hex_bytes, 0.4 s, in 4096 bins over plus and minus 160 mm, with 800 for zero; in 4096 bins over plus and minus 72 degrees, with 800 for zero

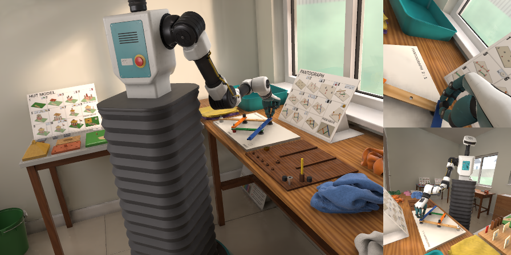R 345 562 1640, 1 100 5, 62 -4 79, 8, tips 15 34 124, 24 57 125, 5 58 125, -10 43 56, -22 42 51. Base. Camera 634, -4 34 94, 99 12 0

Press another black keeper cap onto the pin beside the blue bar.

7FE7F5883800800800FFF800800800800800800800800800800800800800800800800800800
